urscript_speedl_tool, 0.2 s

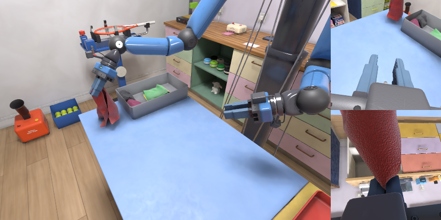R -312 402 644, -48 71 -52, 75 2 -66, 7. L 200 383 474, -88 38 29, 31 0 95, 27. Base. Camera 607, -2 62 79, 100 3 0

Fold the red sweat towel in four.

speedl(in_tool([-0.098, 0.044, -0.102, -0.04, -0.26, -0.11]), a=5) # right
rq_move(237) # right
speedl(in_tool([0.000, 0.000, 0.000, 0.00, 0.00, 0.00]), a=5) # left
rq_move(181) # left
set_base([0.000, 0.000, 0.00])
